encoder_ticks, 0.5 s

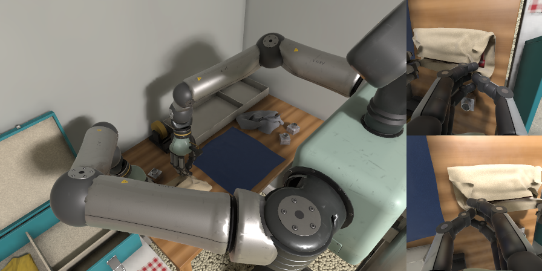R joints 97 -3 -118 69 -59 29 76, 535 81 69, -18 17 -97, 1 99 17, 0, tips 0 -6 145, 23 -4 144, 0 10 149, -23 -4 144. L joints 99 41 -119 84 -64 28 42, 542 245 70, -19 -28 -94, 0 96 -28, 0, tips 0 4 143, 23 -2 145, 0 -11 147, -23 -2 145. Torso joints 709. Base. Camera -5 495 886, 53 -50 -69, -70 -71 -3
3152,2016,710,2831,1382,2374,2912,0,0,-6,145,23,-4,144,0,10,149,-23,-4,144,3172,2516,691,3005,1320,2367,2528,0,0,4,143,23,-2,145,0,-11,147,-23,-2,145,709,0,0,2048

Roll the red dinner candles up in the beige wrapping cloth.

3156,2038,731,2881,1381,2326,2937,0,0,4,141,23,-4,145,0,-3,144,-23,-4,144,3179,2549,702,3056,1333,2327,2555,0,0,-1,141,23,-2,145,0,-2,144,-23,-1,145,707,0,0,2048
